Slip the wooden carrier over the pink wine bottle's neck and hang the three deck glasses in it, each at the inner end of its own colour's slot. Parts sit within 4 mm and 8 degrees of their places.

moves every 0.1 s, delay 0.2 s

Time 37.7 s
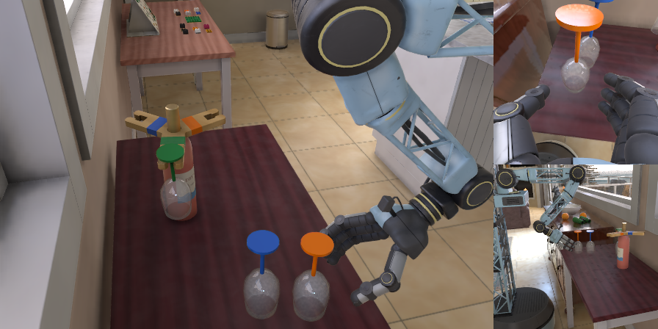C533 R544655391423559476470500595091t500442676i530556678m500556678r470555678e528528373

R478511493500501500500t500507500i500488500m500488500r500489500e501496495
R489506496t500508500i500488500m500488500r500488500e500497497
R495502498t500510500i500490500m500495500r500495500e499500497
R498502500t500499500i500495500m500501500r500495500
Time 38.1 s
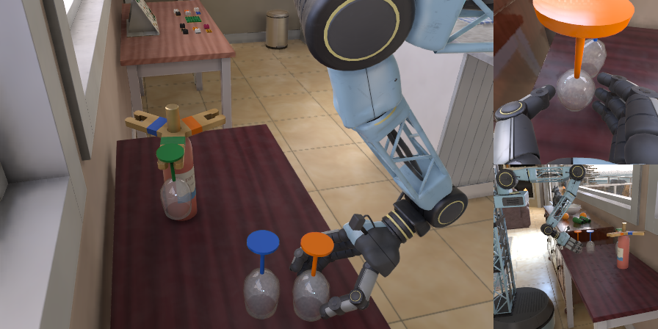C533 R533661387422558476470500595069t500451676i530543678m500543678r470542678e529526370

R499502500t500501500i500501500m500498500r500499500
R499502500t500504499i500499499m500494499r500498499
Rt500509499i500498499m500492499r500497499
Rt500510499i500496499r500496499
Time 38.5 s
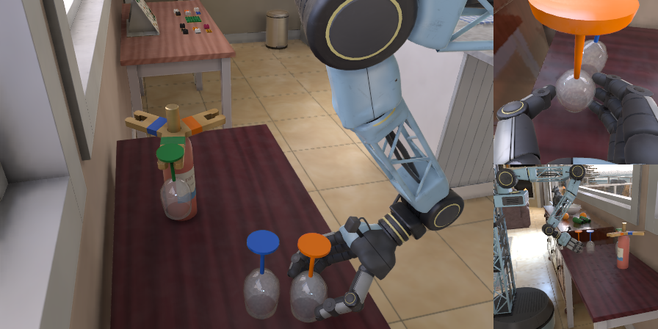C533 R532661386423559476470500596069t500452676i530538678m500544679r470537678e529526370

hold
hold
R502488505m500492499
R504476513500499500500
R505474530501499501500e500486514
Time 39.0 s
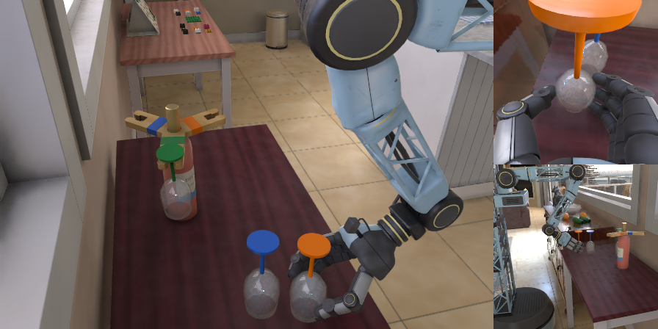C533 R532660387423559476470500596067t500453676i530537678m500543678r470536678e529524370

R503479544501499502500e499494524
R494483550501498502500e499494527
R483485551e501490527
R477486549500499501500e501486524
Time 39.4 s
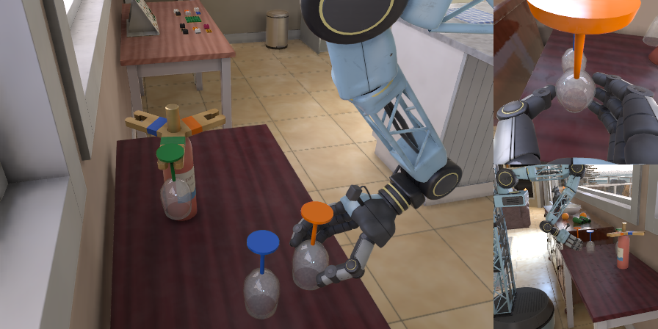C533 R533650404422558475468498595067t500453676i530537678m500543678r470536678e529519379

R475487548501499501500e502487524
R475488549501499502500e502490525
R475488549501499502500e503493526
R476488550e503494524
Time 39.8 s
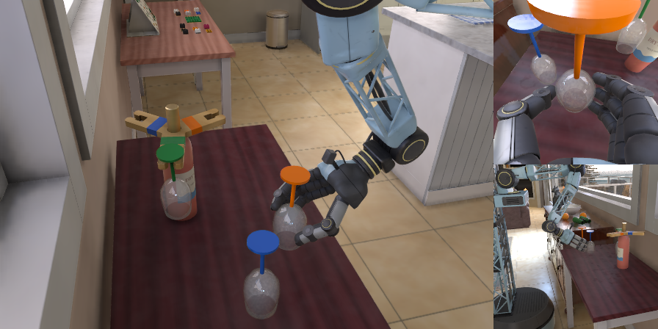C533 R522645425422556474466497594067t500453676i530537678m500543678r470536678e529514390

R476488549501499501500e503494523
R476489549501499501500e504497525
R475490549501499502500e504498525
R474489548e504499523
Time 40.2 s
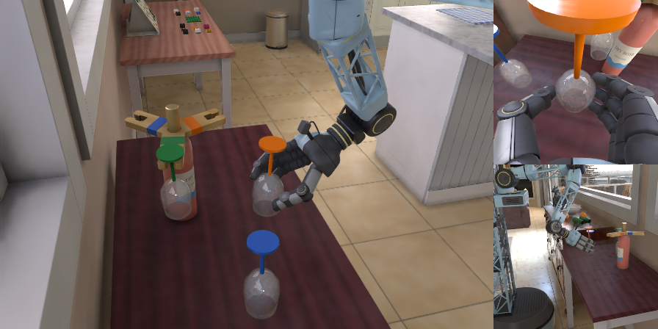C533 R513640443422556473464496593067t500453676i530537678m500543678r470536678e530512398

R474489548501500501500e505499524
R474489548502499502500e505501524
R475489547e506504526
R477490542501500502500e506502523
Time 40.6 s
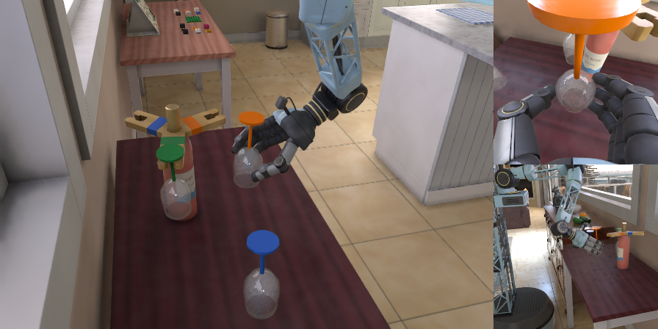C533 R502636465421554472463495593067t500453676i530537678m500543678r470536678e532512409

R479491533501500502500e505502518
R482494520e502503508
R485496509
R491498502
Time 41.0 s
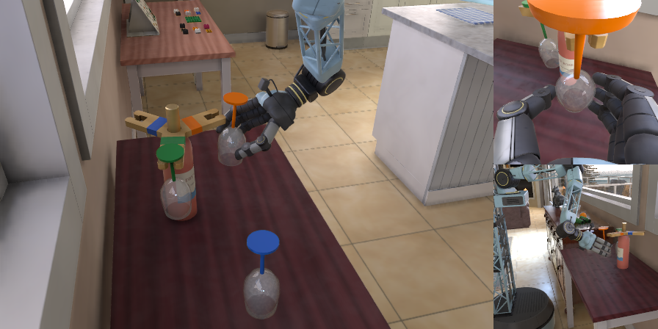C533 R492631482420553471462493592067t500453676i530537678m500543678r470536678e535514420

hold
hold
hold
hold
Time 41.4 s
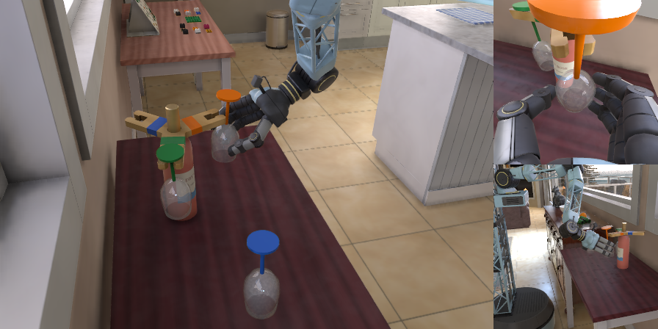C533 R489631483420553472462492592067t500453676i530537678m500543678r470536678e535514419

R496500497
R492501493500499500500
R488502490
R486503490
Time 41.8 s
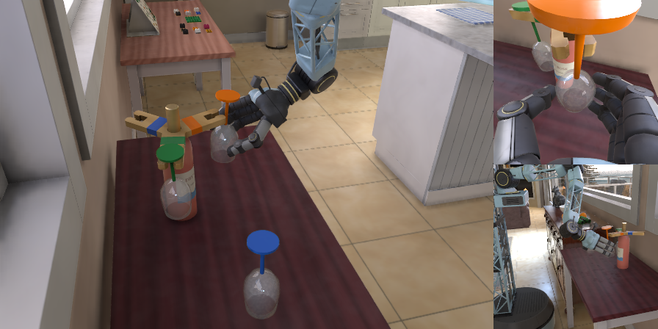C533 R488631481420553471462492592067t500453676i530537678m500543678r470536678e535514418

R490504491501502500500
R496503491501503500500
R503501489501505499500
R507500486501507499500e496492480
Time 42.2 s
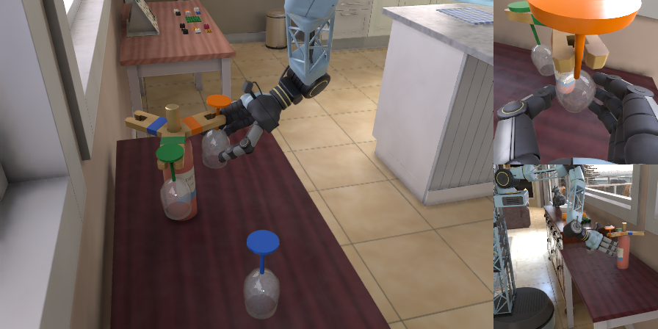C533 R484633478420553473463492592067t500453676i530537678m500543678r470536678e534514416

R509500481501510500500
R509500476501512499500
R507499472501514499500
R505499469501515498500e498480460
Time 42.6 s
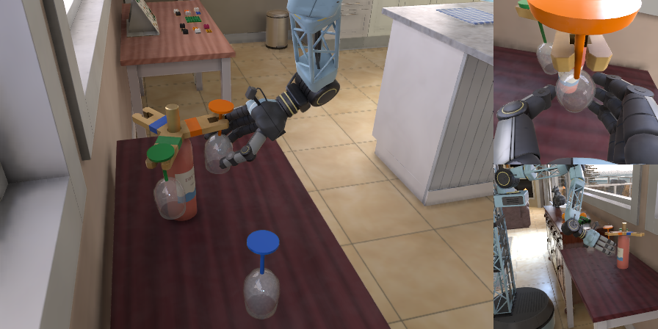C533 R487633470417554485477491597067t500453676i530537678m500543678r470536678e532508405

R502500467501516498500e499482456
R499500467501516498500e501482455
R495499470501515498500e503483458
R493499474500513498500e504486463
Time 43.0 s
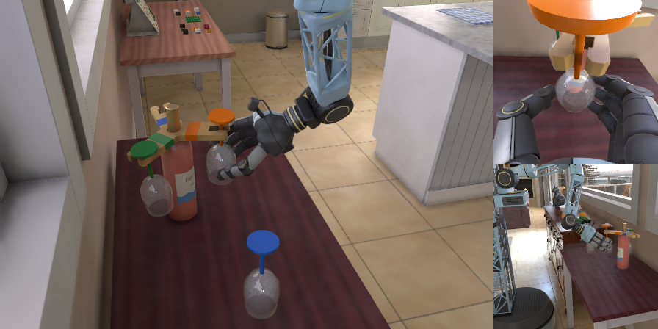C533 R488633457417556505499490599067t500453676i530537678m500543678r470536678e532500387

R493499479500511499500
R494500483500508499500
R495500489500506499500
R496500493500504499500
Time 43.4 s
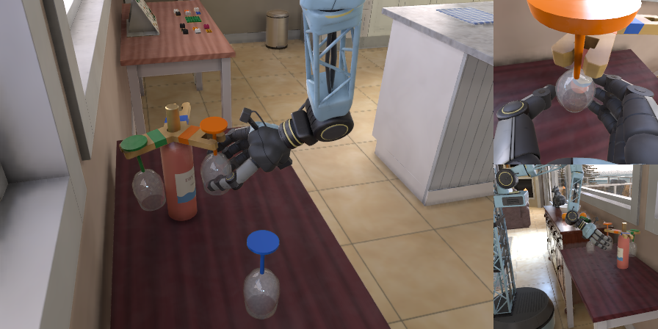C533 R485633448420557518514490598067t500453676i530537678m500543678r470536678e533495376

R498500497
hold
hold
R494505506501500500500
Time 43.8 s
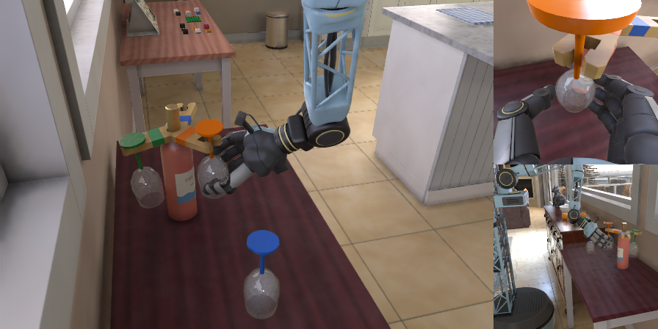C533 R484633446422558521519490598067t500453676i530537678m500543678r470536678e534493371

R489511511
R491516511e494519506
R495516507
R499514503
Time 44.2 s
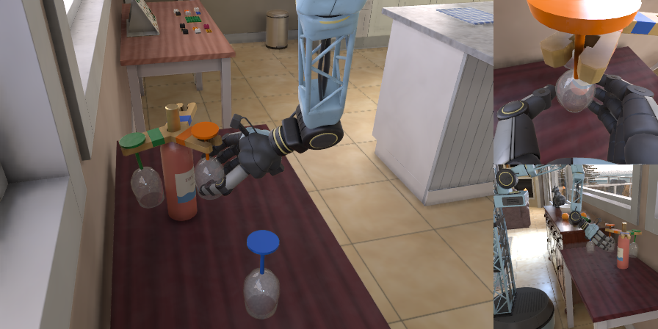C533 R481637449422558522519489598067t500453676i530537678m500543678r470536678e532498373

R501510502
R501507502
R501505501
R500504500
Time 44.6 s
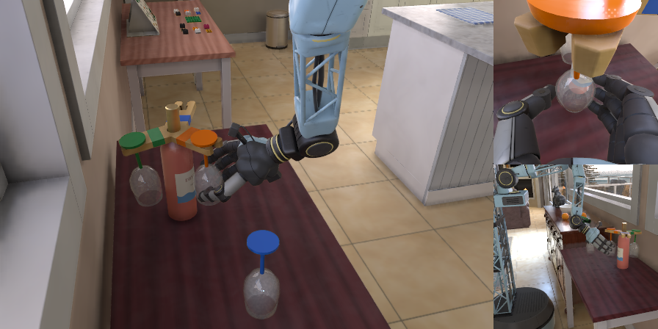C533 R480642451422558522519489598067t500453676i530537678m500543678r470536678e531503375

R500503500
hold
hold
hold
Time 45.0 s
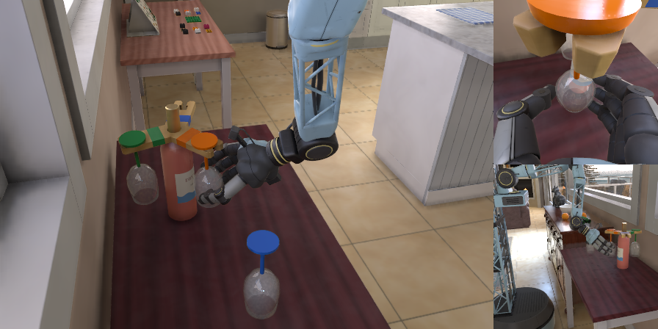C533 R480643451422558522519489598067t500453676i530537678m500543678r470536678e531504375

Rt500505499i500498500m500496499r500498500
Rt500501500i500499500m500499500r500499500
Rt500499500i500501500m500501500r500501500
Rt500499500i500501500r500501500
Rt500499500i500502500m500501500r500502500
Rt500499500i500502500m500501500r500502500
Rt500495500i500505500m500505500r500505500
Rt500495500i500509500m500505500r500509500
Rt500496500m500504500r500509500
Rt500499500m500501500
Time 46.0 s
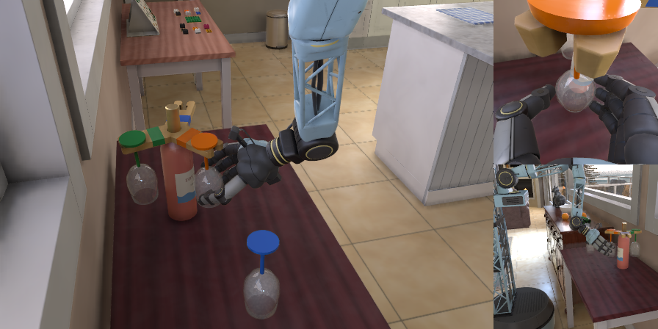C533 R480643451422558522519489598074t500450676i530541678m500547678r470540678e531504375

Rt500501500
Rt500502500
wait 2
R509494498t500497500i500505500m500504500r500505500
R519487495t500493500i500508500m500507500r500508500e503489493
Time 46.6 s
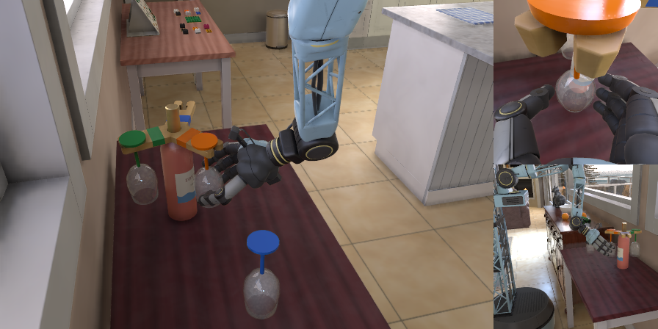C533 R480643451422558522519489598077t500449676i530548678m500549678r470548678e531504375

R528481491t500490500i500511500m500510500r500511500e504484490
R534481486500499500500e505484492
R539491478499497500500e503492493
R542502470497494500500e500505493
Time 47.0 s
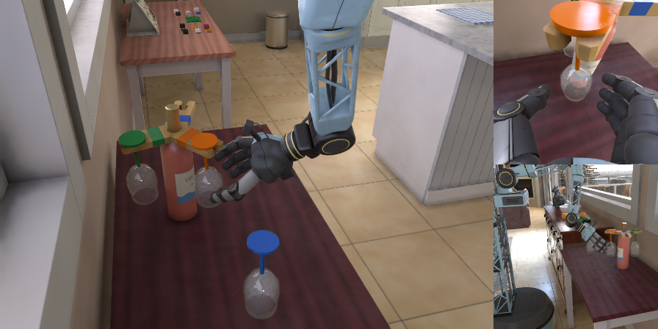C533 R490637448422558522519489598091t500442676i530556678m500556679r470556678e532500373

R542509464497493501500e497514494
R542512463497492501500e495519494
R541513463497492500500e496524493
R539514462497491500500e496528491
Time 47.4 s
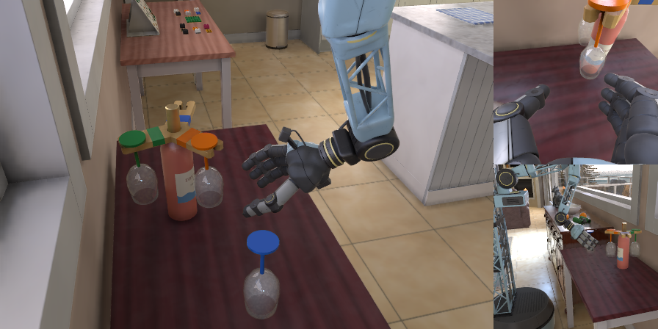C533 R509639432420558513510492599097t500439676i530559678m500559678r470559678e532502368

R536514459497491500500e497528489
R532514456497492500500e498525486
R524515453497493500500e500522481
R514515450497493500500e502516477
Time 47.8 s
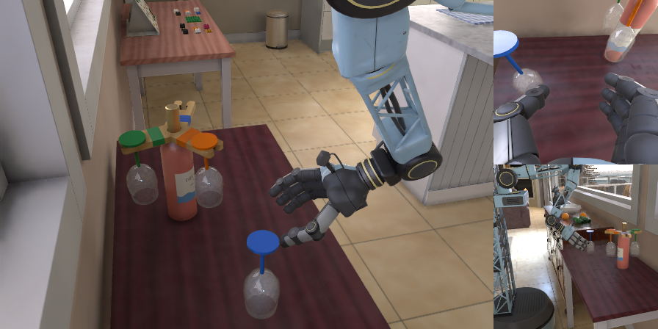C533 R525644414419559501498496600097t500439676i530559678m500559678r470559678e531512363

R506514453497494500500e504513477
R500512460498495500500e504506479
R494511474498496500500e502503487
R490510485e501502494
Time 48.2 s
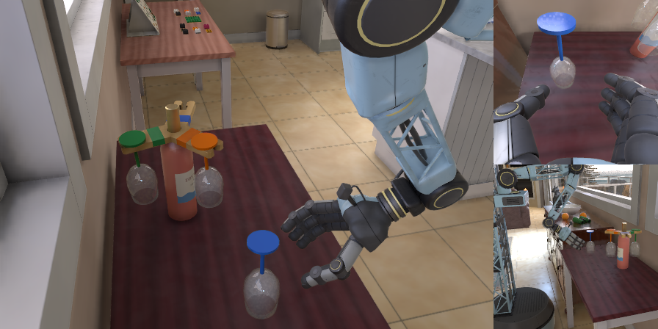C533 R528650394419559492490499599097t500439676i530559678m500559678r470559678e532517353

R492507494e500500497
R497502499500499500500
hold
hold
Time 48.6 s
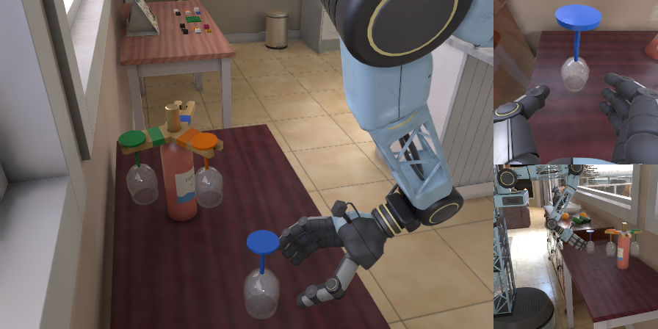C533 R525653390420559490487500599097t500439676i530559678m500559678r470559678e532518351

R486506498t500503500i500498500m500499500r500498500
R472513495t500507500i500494500m500495500r500494500e501498496
R466517494t500510500i500491500m500492500r500491500e501500495
R468516495t500510500i500489500m500490500r500489500e501502496
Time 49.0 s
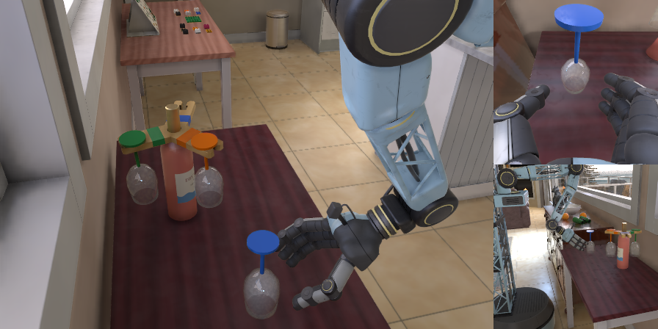C533 R519656390419558489487500599094t500441676i530557678m500558678r470557678e532518351

R477511497t500508500i500488500m500489500r500488500e500500499
R487507498t500507500i500488500m500488500r500488500e500500499
R494503499t500509500i500488500m500488500r500488500
R497501500t500511500i500495500m500489500r500495500
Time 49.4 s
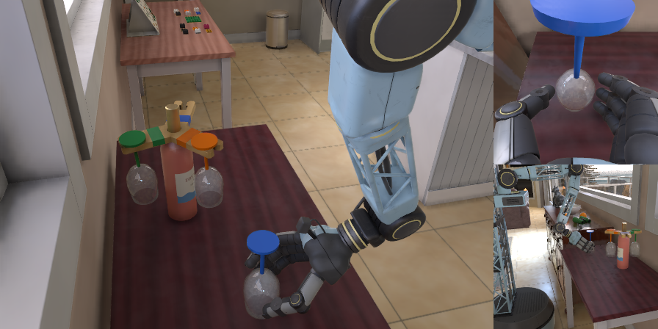C533 R509661388420558489487500599072t500451676i530544678m500546678r470544678e533519350

R498500500t500499500i500495500m500501500r500495500
R499501500t500501499i500500501m500498499r500499500
Rt500505499i500498500m500496499r500498500
Rt500510499i500498500m500494499r500497500
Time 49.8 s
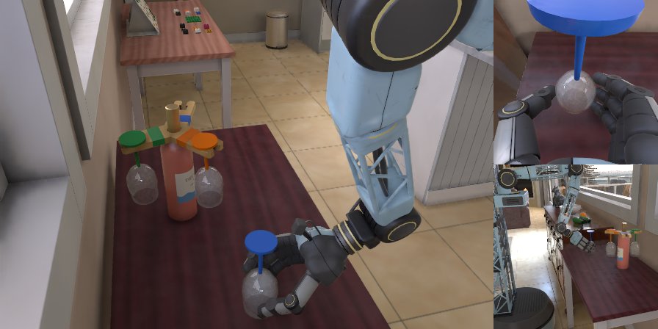C533 R508661388420559490487500599069t500452676i530538678m500544679r470539678e533519350

Rt500510499i500496499m500494499
Rt500510499m500493499r500496499
R500498501i500496499r500495499
R500488506
R500477514500499500500
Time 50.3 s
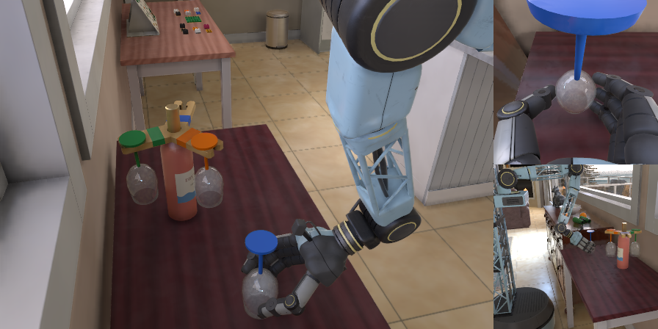C533 R508662388420559490487500599067t500454676i530537678m500544678r470538678e533519350

R500474530500497500500e497481518
R500477544500495500500e495490529
R500483553499494500500e493498537
R500485555499494500500e494503541
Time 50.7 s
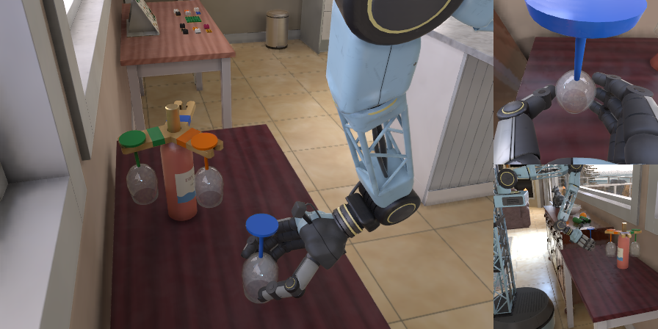C533 R508652397420559488484499599067t500454676i530537678m500544678r470538678e532512358

R500486555500494500500e495504540
R500487555500494500500e496504540
R499488555500494500500e497505540
R498489556500493500500e498506541
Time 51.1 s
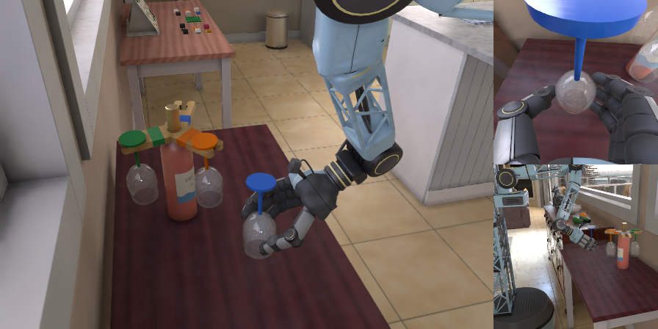C533 R508646420422559480475500597067t500454676i530537678m500544678r470538678e529513375

R496489555500493501500e500508542
R494489555500493501500e502509542
R489489554500493500500e503508539
R484489553500493500500e504507538
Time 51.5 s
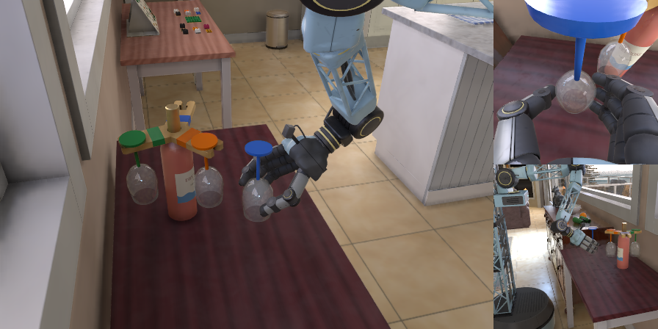C533 R508641444424559472465500594067t500454676i530537678m500544678r470538678e529516393

R480490551501493500500e505508536
R476490550501493500500e506509535
R472489548500493501500e507511535
R470489547500493501500e509510537
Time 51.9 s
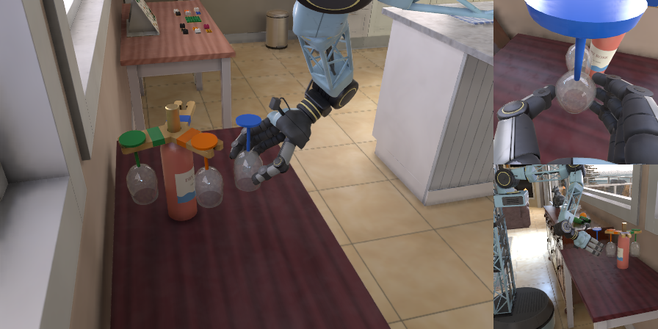C533 R500637467428559463455500589067t500454676i530537678m500544678r470538678e532520409

R469490545501493500500e510512537
R467490543501493500500e511514535
R463491537500494501500e512516533
R460491532500494501500
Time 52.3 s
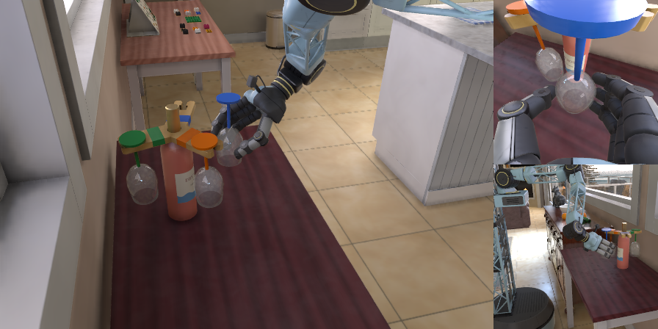C533 R489633484433559456445500584067t500454676i530537678m500544678r470538678e535524421

R460493523501495501500
R461494514501495501500
R470497503501496501500
R480498496500497501500
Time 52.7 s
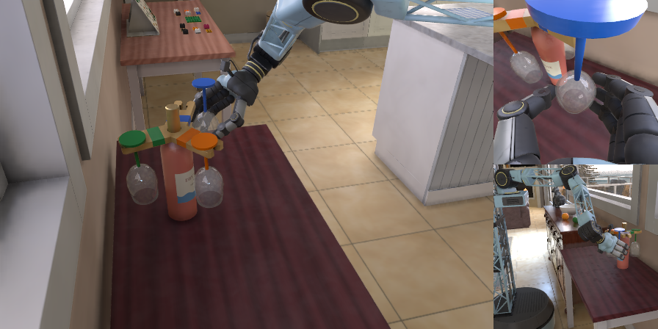C533 R473630498438559449437501577067t500454676i530537678m500544678r470538678e541531436

R489499494500498502500
hold
hold
hold
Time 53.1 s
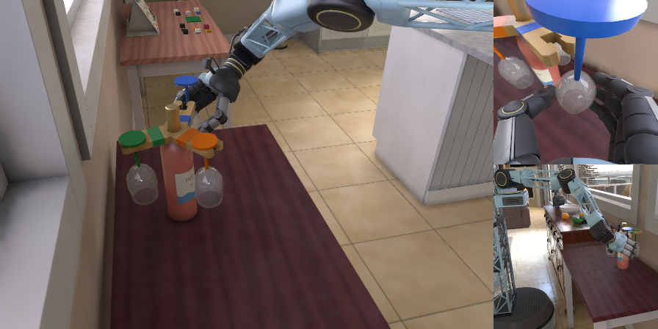C533 R464629498441559445432500573067t500454676i530537678m500544678r470538678e543536440

hold
hold
R500502494500500499500
R500504487
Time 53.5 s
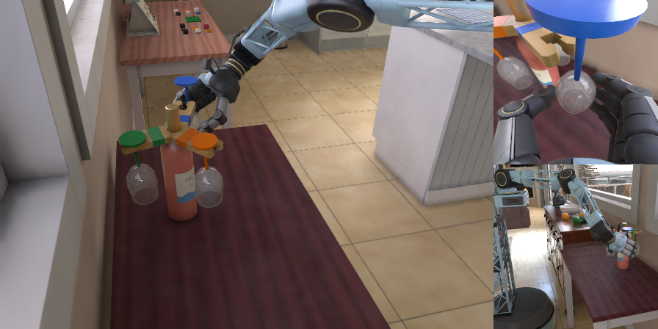C533 R464629498440559445432500573067t500454676i530537678m500544678r470538678e543536440

R499506481501500499500
R499507480
R503506483500504499500
R507505487500508500500e489492475
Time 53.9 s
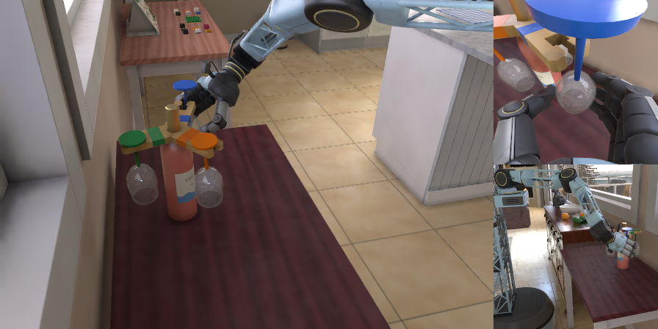C533 R464631494441560446432500573067t500454676i530537678m500544678r470538678e541534436

R505505489e492497482
R500508489500500499500
R497513492
R499516495
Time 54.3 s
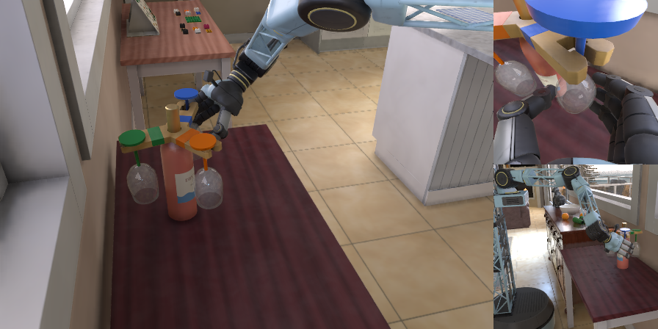C533 R465634487437560450438500578067t500454676i530537678m500544678r470538678e536532426

R500515497
R501512500
R500509501
R500506500
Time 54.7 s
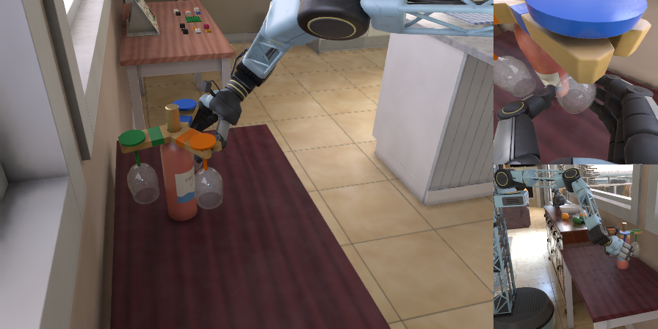C533 R465640485438560449437501577067t500454676i530537678m500544678r470538678e537537427

R500504499
R500503500
hold
hold
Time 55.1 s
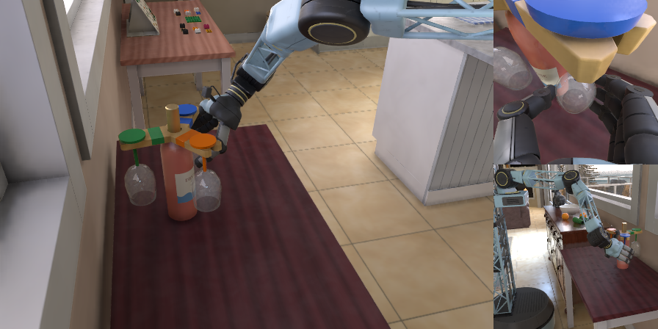C533 R465643485438560449437501577067t500454676i530537678m500544678r470538678e537538428

hold
Rt500505500i500498500m500496500r500497500
Rt500499500i500499500m500499500r500499500
Ri500501500m500501500r500501500
Ri500501500
Rt500499500i500502500m500502500r500502500
Ri500502500r500502500
Rt500495500i500505500m500505500r500505500
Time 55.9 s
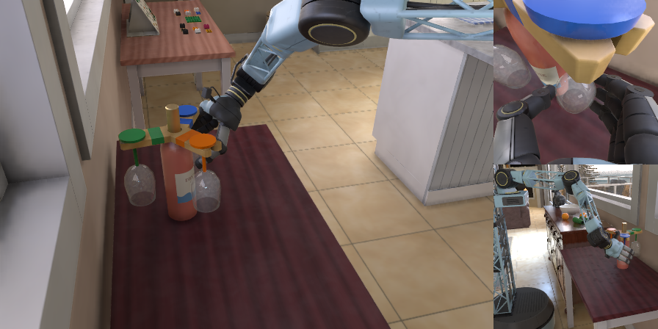C533 R465643485438560449437501577071t500452676i530538678m500545678r470540678e537538428

Ri500509500r500508500
Rt500497500
Rt500500499i500506500m500501500r500505500
Rt500501500m500499500
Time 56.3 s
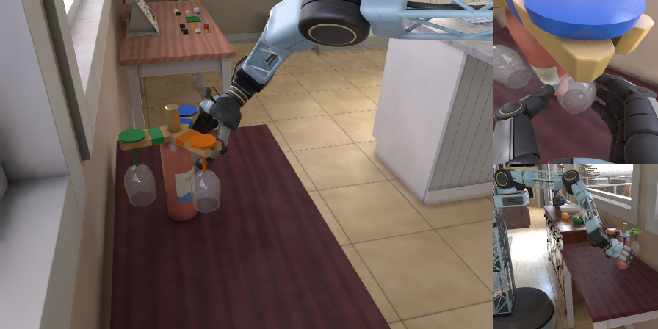C533 R465643485438560449437501577079t500448676i530546678m500549678r470546678e537538428

hold
hold
R506495504
R512488509
R519480516
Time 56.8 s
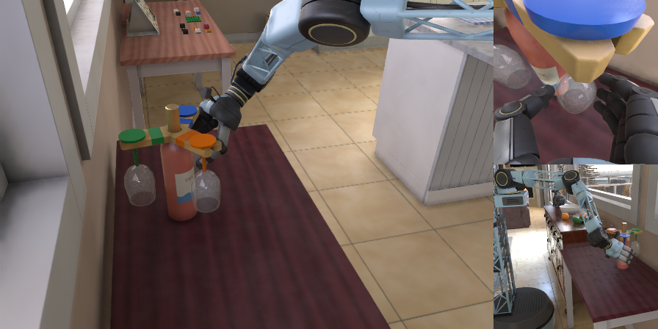C533 R465642486438560449437501577077t500449676i530548678m500549678r470548678e537538428

R521474520502500499500
R517465523505498494500
R510457522509496490500e497475491
R503452516512495488500e493475481
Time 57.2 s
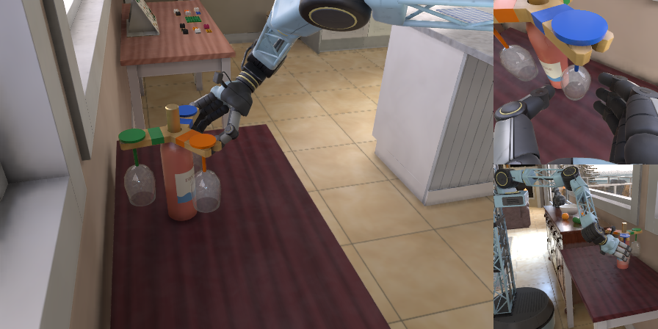C533 R473634492439562451437500578077t500449676i530548678m500549678r470548678e538532430

R497451507513495487500
R492453495513495487500
R490459483513495487500
R487463471513494487500
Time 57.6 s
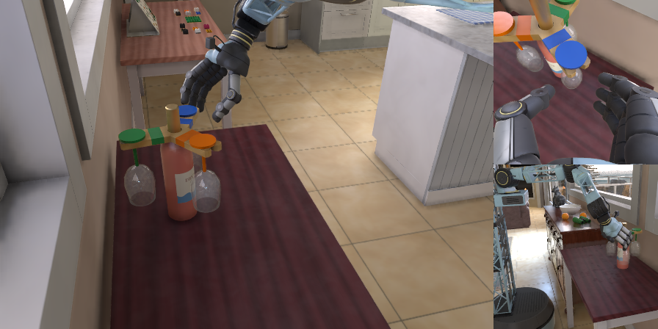C533 R474612498457581461431499573077t500449676i530548678m500549678r470548678e534518419

R485466464514494487500
R483471460514494488500e492493440
R483474458514494489500
R483477456515494489500
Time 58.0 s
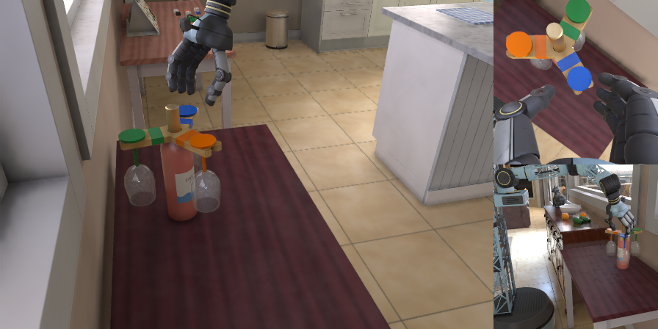C533 R468597484475593475426498567077t500449676i530548678m500549678r470548678e530511396

R483479457515494489500
R486486463513494490500
R489494472511495492500
R494501484508497494500
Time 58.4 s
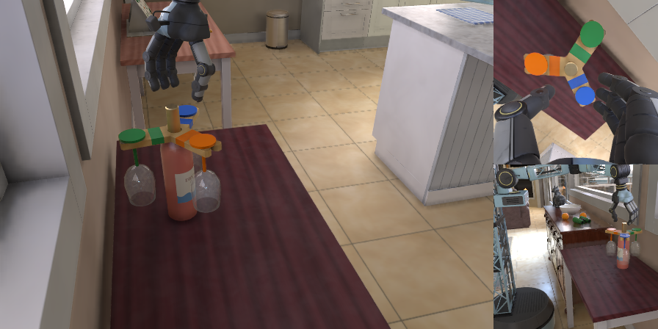C533 R463590469489599492420496560077t500449676i530548678m500549678r470548678e529511378

R497505492505498496500
R499504498
hold
hold
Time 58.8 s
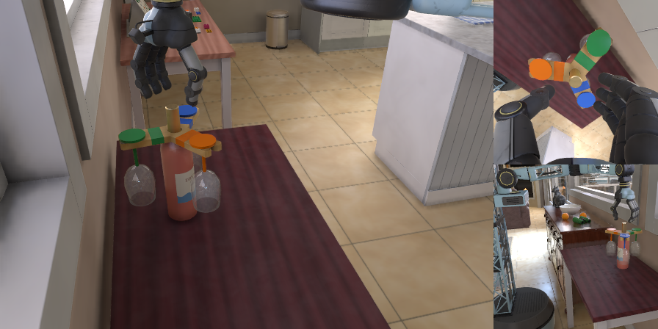C533 R460590463497600502418497557077t500449676i530548678m500549678r470548678e530515368

hold
R500505500t500502500i500498500m500498500r500498500
R501509500t500505500i500495500m500495500r500495500
R501511501
